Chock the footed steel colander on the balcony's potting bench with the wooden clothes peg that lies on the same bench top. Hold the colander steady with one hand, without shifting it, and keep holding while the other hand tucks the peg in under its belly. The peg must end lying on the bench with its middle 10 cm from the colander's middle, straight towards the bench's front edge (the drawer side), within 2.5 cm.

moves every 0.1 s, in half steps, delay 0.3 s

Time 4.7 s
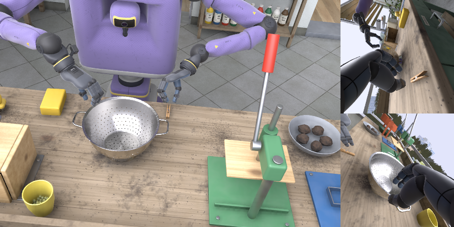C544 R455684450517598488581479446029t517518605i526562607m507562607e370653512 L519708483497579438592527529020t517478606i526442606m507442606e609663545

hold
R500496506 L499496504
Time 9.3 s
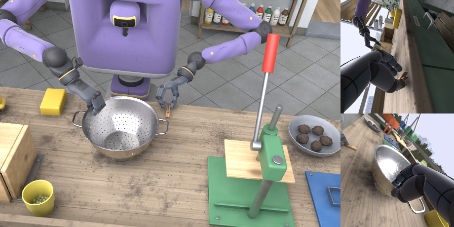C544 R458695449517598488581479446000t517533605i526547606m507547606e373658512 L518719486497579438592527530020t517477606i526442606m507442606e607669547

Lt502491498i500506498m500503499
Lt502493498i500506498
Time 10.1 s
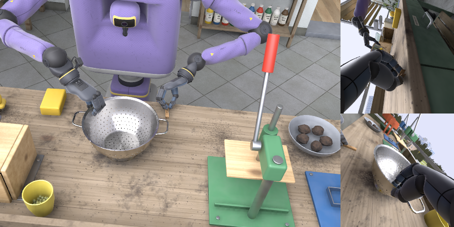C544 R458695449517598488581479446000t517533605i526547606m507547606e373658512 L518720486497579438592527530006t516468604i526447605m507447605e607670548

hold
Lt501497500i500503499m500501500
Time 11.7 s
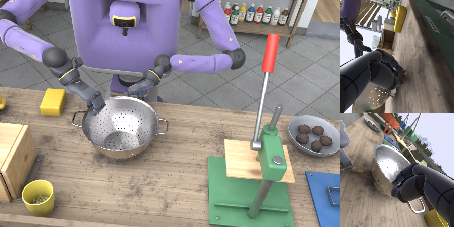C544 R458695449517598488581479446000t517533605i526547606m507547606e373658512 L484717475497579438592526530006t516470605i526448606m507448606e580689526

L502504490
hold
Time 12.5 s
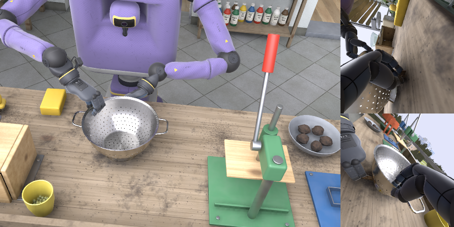C544 R458695449517598488581479446000t517533605i526547606m507547606e373658512 L481720466497579438592527529006t516469605i526448606m507448606e576689522

Lt500501500i500501500m500501500
Lt500502500i500498500m500498500
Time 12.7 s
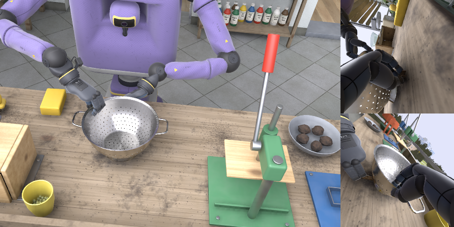C544 R458695449517598488581479446000t517533605i526547606m507547606e373658512 L481720466497579438592527529006t516469605i526448606m507448606e576689522

Lt500504500i500495500m500495500
Lt501507500i500492500m500494500
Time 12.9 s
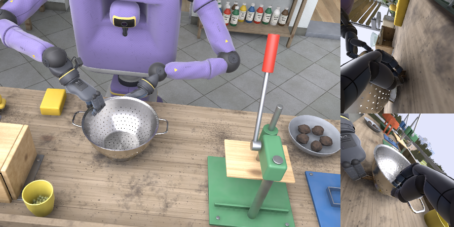C544 R458695449517598488581479446000t517533605i526547606m507547606e373658512 L481720466497579438592527529006t516470605i526448606m507448606e576689522

Lt501508500i500495500m500495500
Lt502508500
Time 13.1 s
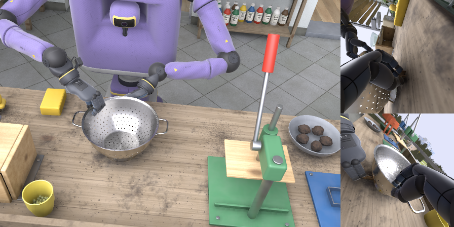C544 R458695449517598488581479446000t517533605i526547606m507547606e373658512 L481720466497579438592527529008t515471605i526448607m507448607e576689522

L501500503t502507501
L502496507t503507501
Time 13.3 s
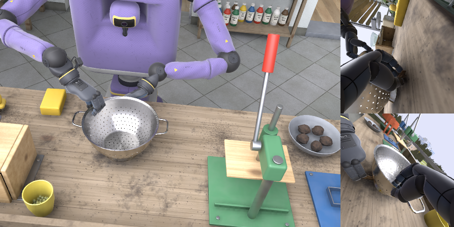C544 R458695449517598488581479446000t517533605i526547606m507547606e373658512 L482720466497579438592527529014t515473605i526444607m507444607e576689522

L502486513
L502472524t503518500i500488500m500488500
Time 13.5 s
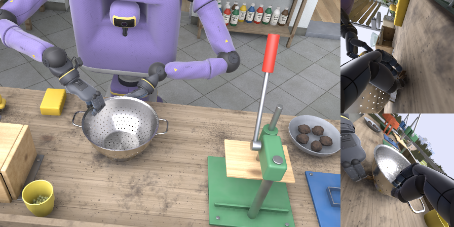C544 R458695449517598488581479446000t517533605i526547606m507547606e373658512 L481719466497579438592527529020t515477605i526441607m507441607e576689522

L502452537t501515500i500486500m500486500
Rt500504499i500497499m500499500 L501438549t499508500
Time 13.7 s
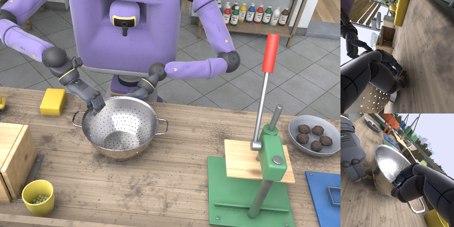C544 R458695449517598488581479446000t517533605i526547606m507547606e373658512 L482719466497579438592527529022t516479605i526441607m507441607e576689522

Rt500501500i500501500m500501500 L503430556e512484491
Rt500498500i500502500m500502500 L504428559t499499500e507482488
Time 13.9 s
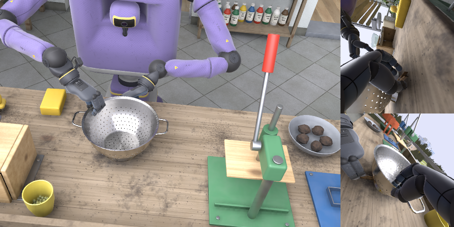C544 R458695449517598488581479446000t517533605i526547606m507547606e373658512 L482717468497579438592526530031t518485606i526438607m507438607e577688522

Rt500496500i500504500m500504500 L503430556
Rt500489500i500510500m500511500 L503442546
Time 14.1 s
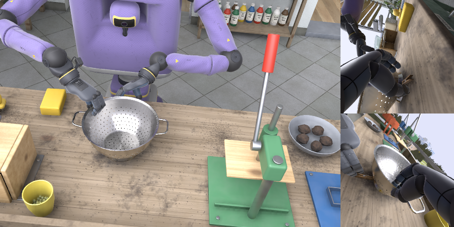C544 R458695449517598488581479446000t517532605i526547606m507547606e373658512 L482710474497579438592527529050t518494606i526429607m507429607e578687522

Rt500486500i500513500m500513500 L501460532
Rt500490500 L500478517t500499500
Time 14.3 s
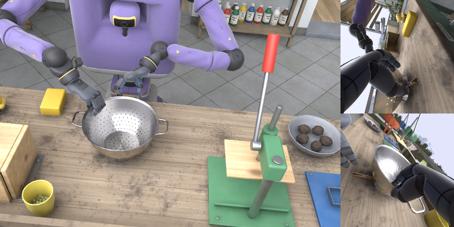C544 R458695449517598488581479446001t517531606i526548606m507548606e373658512 L483703480497579438592527529051t517494606i526427607m507427607e579685521

L499490508
R499490504t500493500i500507500m500507500
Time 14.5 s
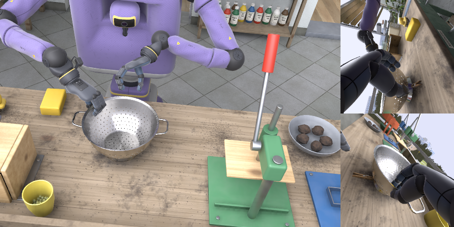C544 R458695449517598488581479446009t517528606i526552606m507552606e373658512 L483696485497579438592526529050t517493606i526427607m507427607e578685520

R496476505
R490454509t500491500i500509500m500509500
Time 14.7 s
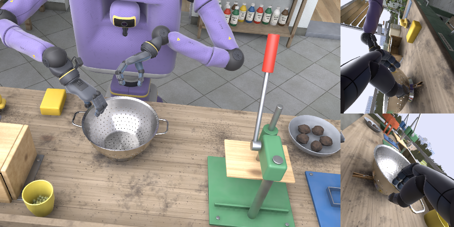C544 R458695449517598488581479446026t517519606i526561606m507561606e373658512 L483694487497579438592526529050t517493606i526427607m507427607e578684519

R484434513t500493500i500507500m500507500
R476420519
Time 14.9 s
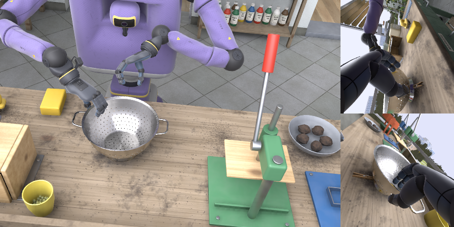C544 R458695449517598488581479446031t517517606i526563606m507563606e373658512 L483694487497579438592526529050t517493606i526427607m507427607e578684519

R466416524
R466426524
